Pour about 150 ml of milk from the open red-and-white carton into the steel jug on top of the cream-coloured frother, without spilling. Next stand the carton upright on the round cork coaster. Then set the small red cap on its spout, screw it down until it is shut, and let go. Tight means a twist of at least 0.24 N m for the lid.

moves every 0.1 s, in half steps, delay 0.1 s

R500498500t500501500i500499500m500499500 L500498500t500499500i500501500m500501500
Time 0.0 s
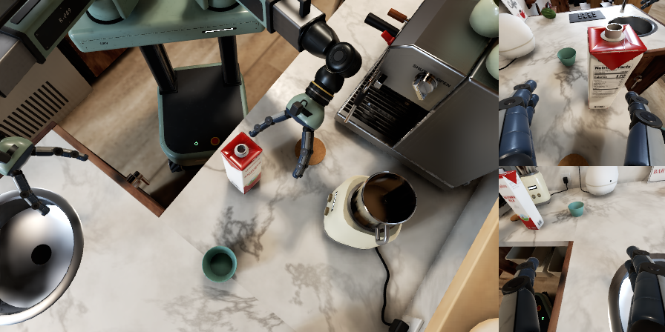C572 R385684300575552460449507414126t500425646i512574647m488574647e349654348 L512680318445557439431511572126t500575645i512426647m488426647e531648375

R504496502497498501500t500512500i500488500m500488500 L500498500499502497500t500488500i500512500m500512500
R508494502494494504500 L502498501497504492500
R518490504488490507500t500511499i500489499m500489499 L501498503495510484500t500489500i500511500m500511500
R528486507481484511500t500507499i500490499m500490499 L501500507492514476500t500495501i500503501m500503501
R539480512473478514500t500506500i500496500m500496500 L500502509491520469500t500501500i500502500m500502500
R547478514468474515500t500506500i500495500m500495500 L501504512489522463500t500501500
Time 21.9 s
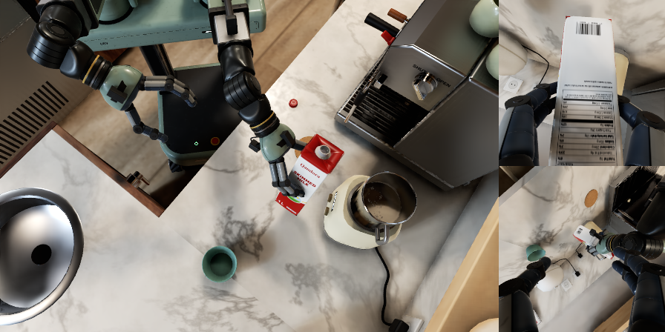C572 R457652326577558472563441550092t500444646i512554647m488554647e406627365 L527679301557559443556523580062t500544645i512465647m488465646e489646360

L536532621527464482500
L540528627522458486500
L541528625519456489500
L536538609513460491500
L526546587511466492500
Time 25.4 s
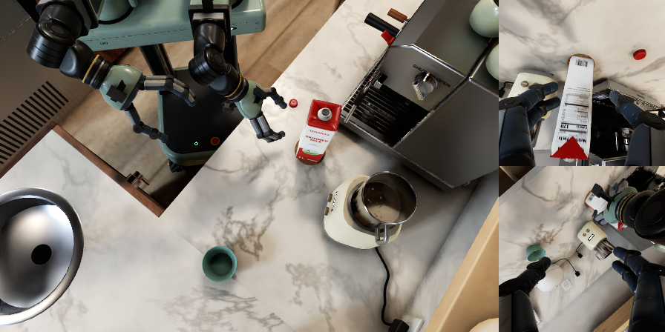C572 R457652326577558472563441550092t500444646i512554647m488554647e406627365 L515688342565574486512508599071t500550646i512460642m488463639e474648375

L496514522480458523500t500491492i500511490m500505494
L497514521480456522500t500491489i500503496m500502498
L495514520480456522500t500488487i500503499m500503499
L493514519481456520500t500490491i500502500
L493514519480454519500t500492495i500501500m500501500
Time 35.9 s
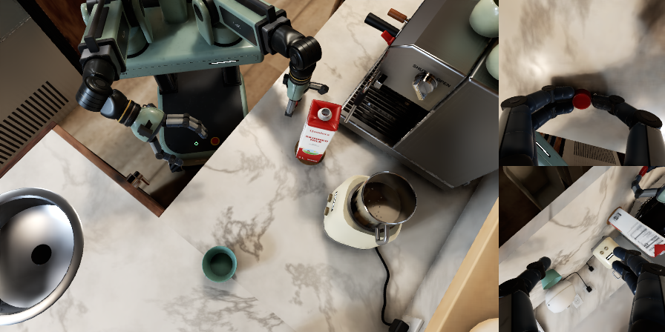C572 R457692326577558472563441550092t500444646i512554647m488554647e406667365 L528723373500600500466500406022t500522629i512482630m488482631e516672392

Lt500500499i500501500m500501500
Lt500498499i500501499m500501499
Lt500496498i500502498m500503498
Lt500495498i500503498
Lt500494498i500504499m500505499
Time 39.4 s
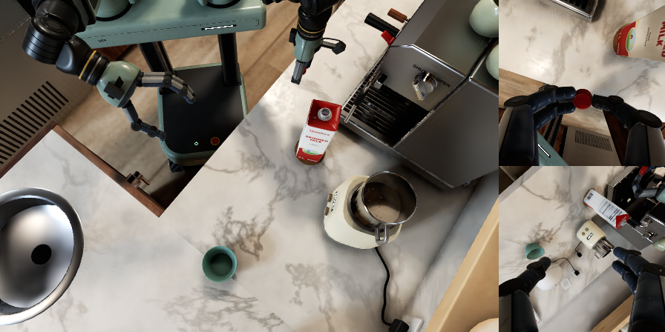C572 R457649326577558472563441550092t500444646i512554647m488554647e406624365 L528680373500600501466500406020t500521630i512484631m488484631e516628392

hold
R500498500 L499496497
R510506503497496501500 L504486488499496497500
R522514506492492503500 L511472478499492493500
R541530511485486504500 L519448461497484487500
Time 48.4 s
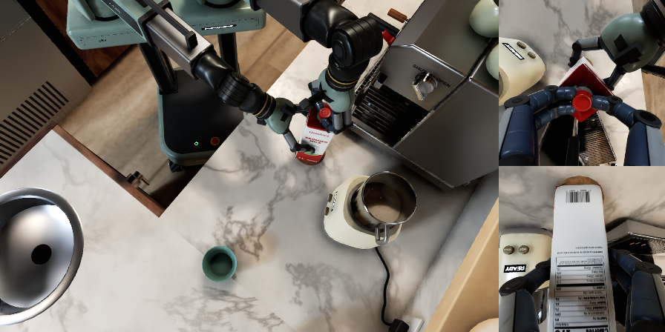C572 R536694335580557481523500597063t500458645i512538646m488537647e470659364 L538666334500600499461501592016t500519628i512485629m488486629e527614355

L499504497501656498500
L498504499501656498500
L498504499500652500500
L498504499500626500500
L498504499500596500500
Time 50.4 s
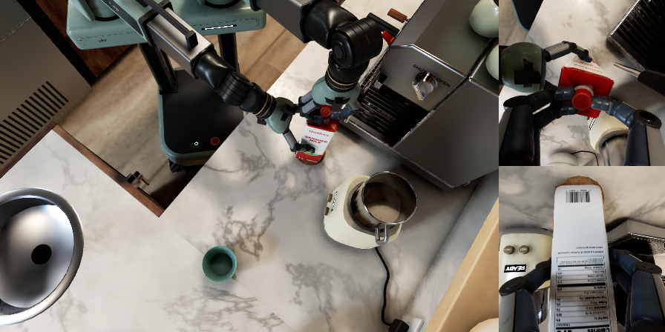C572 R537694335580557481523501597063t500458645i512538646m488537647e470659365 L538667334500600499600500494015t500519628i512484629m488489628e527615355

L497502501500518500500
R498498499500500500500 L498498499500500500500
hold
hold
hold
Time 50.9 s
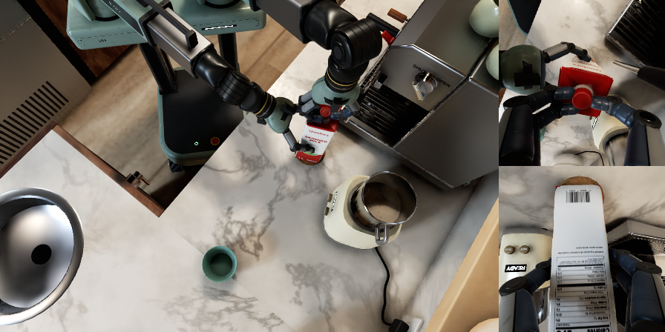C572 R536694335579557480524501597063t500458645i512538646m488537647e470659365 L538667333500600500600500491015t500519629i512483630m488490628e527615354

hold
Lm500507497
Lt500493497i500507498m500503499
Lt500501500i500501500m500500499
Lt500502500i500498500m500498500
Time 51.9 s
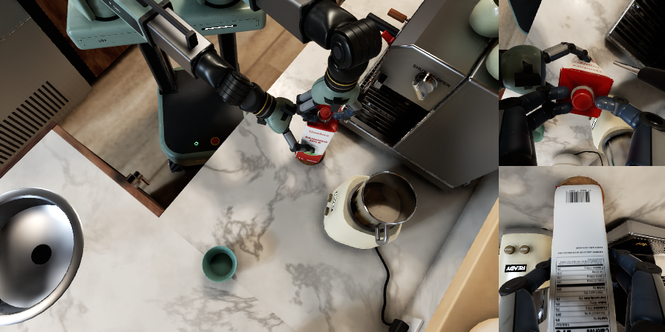C572 R536694335579557480524501597063t500458645i512538646m488537647e470659365 L538667334500600499600500491035t500528629i512475630m488477630e527615354

Lt500498501m500500501
hold
Lt500497500
Lt500498500
hold
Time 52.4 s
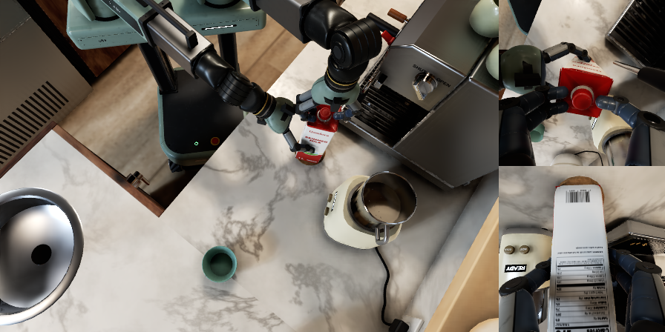C572 R536694335579557480523501597063t500458645i512538646m488537647e470659365 L538667334500600499600500491035t500527630i512475630m488475631e527615354

hold
L500500504
L499500506
L498500508503498499500
hold
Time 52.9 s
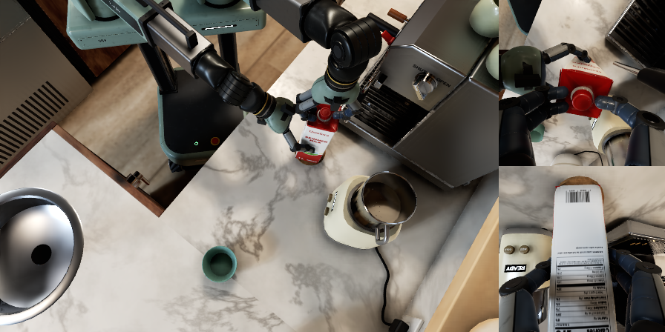C572 R536694335579557480523501597063t500458645i512538646m488537647e470659365 L538667334500600499600500491034t500526630i512475630m488475630e527615355

hold
L500500500500500500500
hold
hold
Lt500496500i500504500m500505500
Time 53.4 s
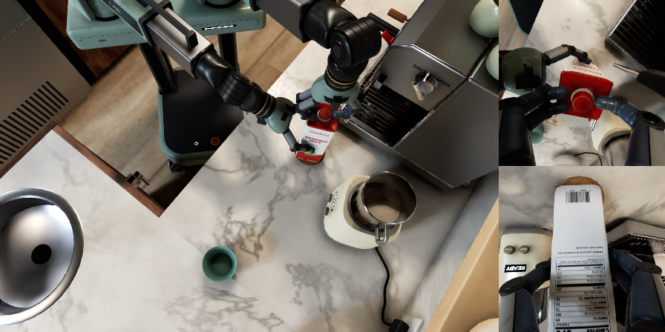C572 R536694335579557480523501597063t500458645i512538646m488537647e470659365 L538667335500600500600500491034t500526629i512475630m488475630e527615355

hold
Li500505500
Lt500497500i500504500m500504500
Li500504500m500504500
Lt500497500i500504500m500504500
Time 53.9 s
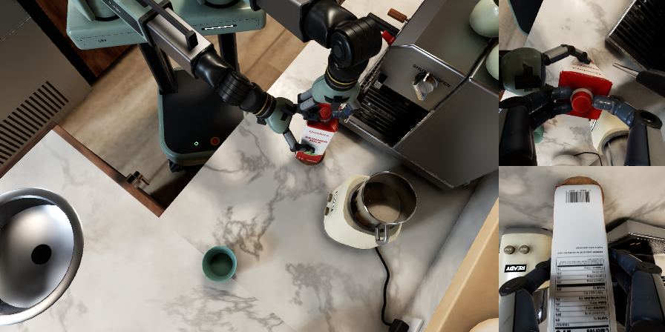C572 R536694335579557480523501597063t500458645i512538646m488537647e470659365 L538667335500600500600500491025t500522629i512480630m488480630e527615355

Li500504501m500504501
Lt500502500i500504500m500499500
Li500505500m500499500
Lt500499500i500500501m500501500
Lt500493497i500503498m500505498
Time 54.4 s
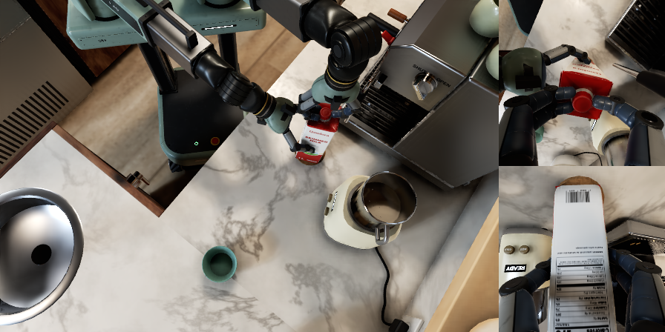C572 R537694335580557480523501597063t500458645i512538646m488537647e470659365 L538667335500600500600500491022t500523629i512485630m488482630e527615355

Lt500486494i500507496m500510496
Lt500484491i500512494m500513494
hold
Lt500486493
Lm500513495
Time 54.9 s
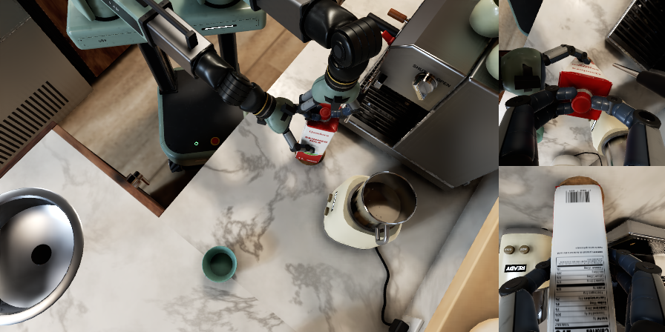C572 R536694335580557480523501597063t500458645i512538646m488537647e470659365 L538667335500600500600500491017t500519628i512486629m488484629e527615355

hold
hold
L497498501500508500500
L497500501500518500500
L498500499500526500500
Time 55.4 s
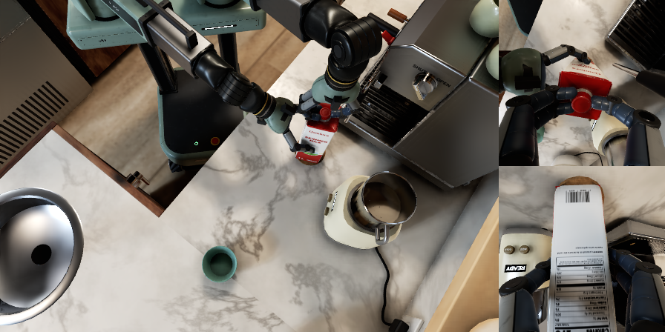C572 R536694335580557481523501597063t500458645i512538646m488537647e470659365 L538667335500600500599500490017t500519629i512486629m488484630e527615355

L498500499500528500500
L498500499500528500500
L498500499500526500500
L497500501500520500500
R498498499500500500500 L498498499500500500500
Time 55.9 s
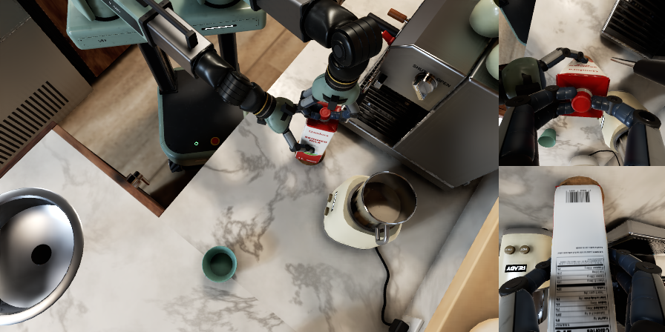C572 R536694335579557480524501597063t500458645i512538646m488537647e470659365 L538667334500600500596500473017t500519629i512486630m488485630e527615355

hold
hold
hold
hold
Rt500517498i500484498m500484497 Lm500512494
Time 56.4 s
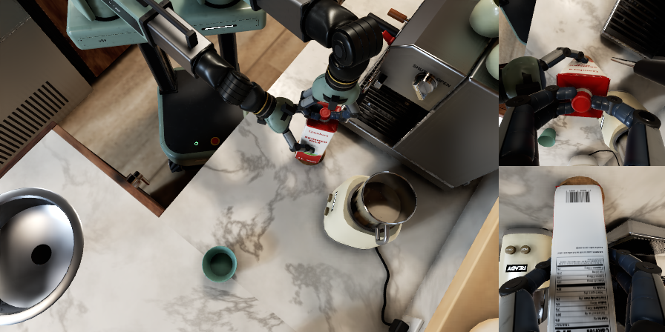C572 R536694335579557480524501597063t500458645i512538646m488537647e470659365 L538667334500600500597500475017t500519629i512486630m488485630e527615355

Rt500508499i500492499m500492499 Lt500493497i500505498m500506497
Rt500499500i500501500m500501500 Lt500501500i500500501m500500501
Rt500498500i500502500m500502500 Lt500502500i500498500m500498500
Rt500496500i500504500m500504500 Lt500504500i500496500m500496500
Rt500489500i500513500m500514500 Lt500510500i500487500m500487500
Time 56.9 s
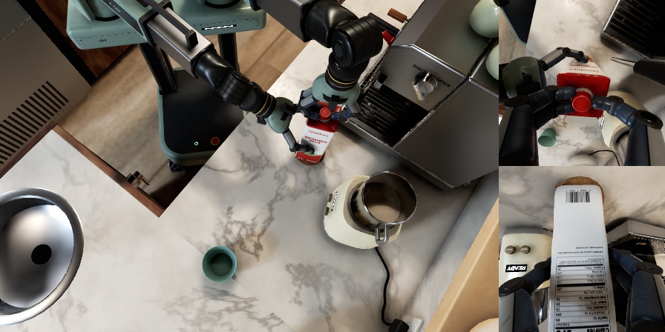C572 R536694335579557480524501597067t500455645i512540646m488539647e470659365 L538667334500600500597500475020t500521629i512484630m488483630e527615355

Rt500486500i500516500m500517500 Lt500517503i500483500m500483500
Rt500491500i500512500m500513500 Lt500513502i500482500m500485500
Rt500497500 Lt500506501i500490500m500492500
Lt500502500i500498500m500498500
Lm500501500
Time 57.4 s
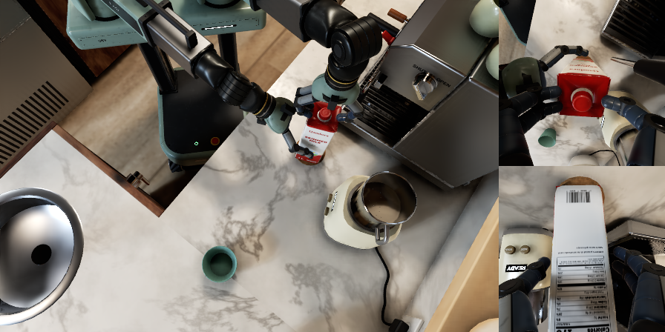C572 R536694335579557480524501597093t500444645i512554647m488555647e470659365 L538667334500600500597500475052t500535631i512466630m488467630e527615355

hold
Lt500499499
R489498504 L499490502498500499500
R475496506 L499476502495500497500t500498499
R450492511 L489458499487500494500
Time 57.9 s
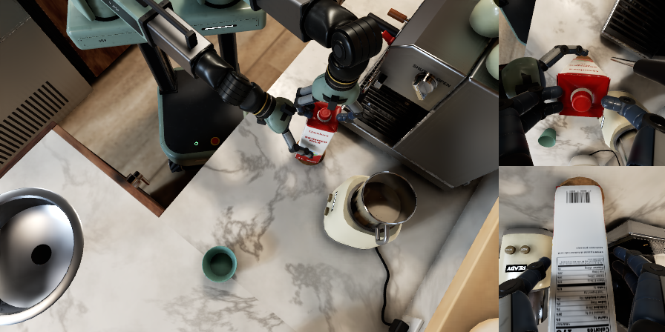C572 R536694335579557480524501597093t500444645i512554647m488555647e470659365 L538666334500600499597500475050t500534630i512467630m488468630e527615355

R425490517 L475442497478500489500
R409488522 L453434490472500484500
R399488524 L433430487467500481500
R410488520 L423434484465500481500
R425490517 L424440483465500481500
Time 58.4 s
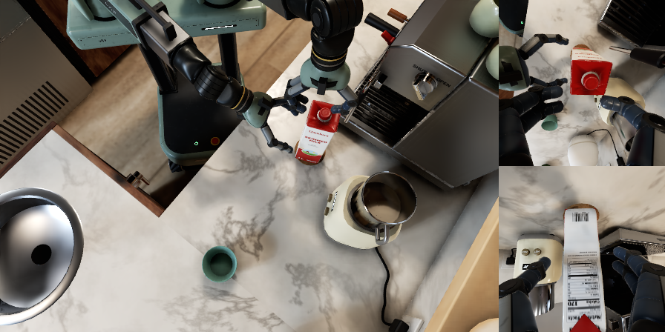C572 R521693339579557480524501597093t500444645i512554647m488555647e458658369 L532656333508598484596488476049t500533629i512467630m488468630e519608361

R450492511 L436450486470500485500
R471496506 L450460489477500489500
L466472492484500492500
hold
hold
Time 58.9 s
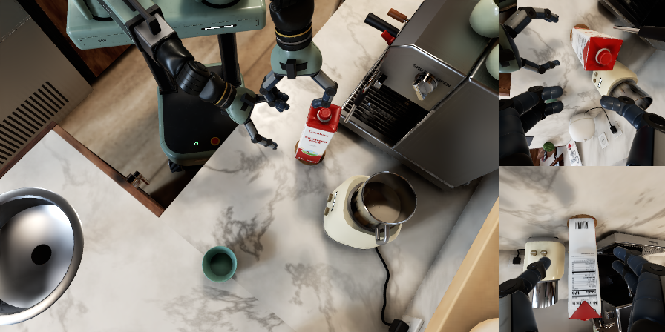C572 R513692341579557480524501597093t500444645i512554647m488555647e449657372 L521647330517593468595475479049t500533629i512467630m488468630e504604369

hold
hold
hold
hold
hold
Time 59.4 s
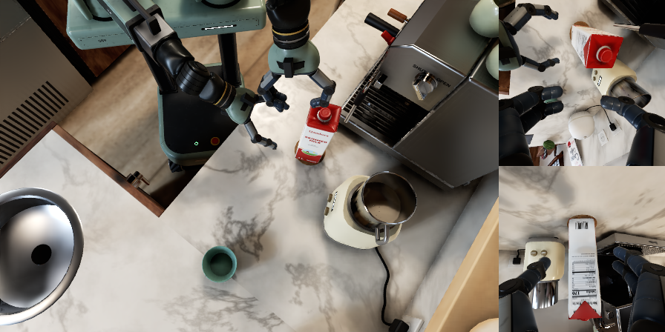C572 R513692341579557480524501597093t500444645i512554647m488555647e448657372 L521647330518593467594474479049t500533629i512467630m488468630e503603370

hold
hold
hold
hold
hold
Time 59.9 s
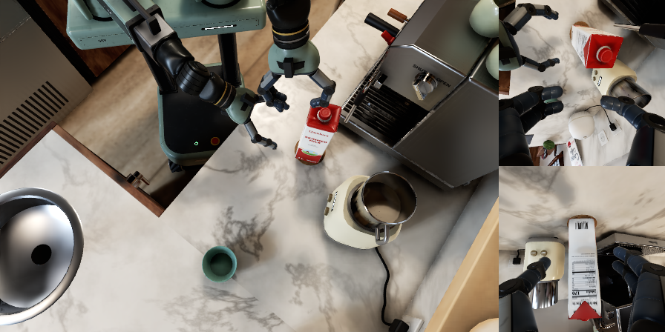C572 R513692341579557480524501597093t500444645i512554647m488555647e449657372 L521647330518593467594474479049t500533629i512467630m488468630e503603370

R500498500
hold
hold
hold
hold
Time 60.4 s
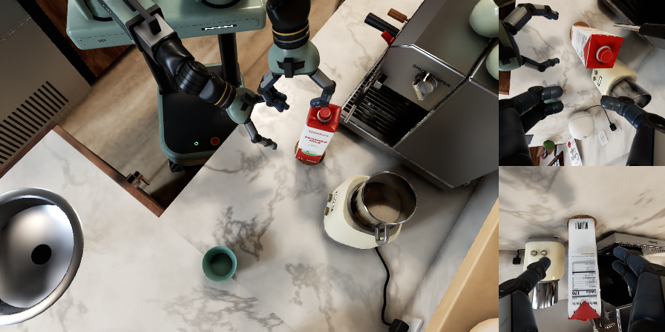C572 R513692341579557480524501597093t500444645i512554647m488555647e449657372 L521647330518593467594474479049t500533629i512467630m488468630e503603370

done
